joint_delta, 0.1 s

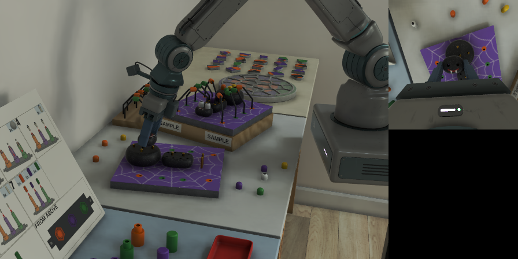R joints -23 39 -2 97 -15 32 50, 616 184 897, 25 -7 -96, -27 -96 -1, 49. Torso joints 520. Base. Camera 466 1450 1419, 3 -93 -36, -100 -5 5

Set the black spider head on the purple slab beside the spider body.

R483425501647479430485490 B500500500
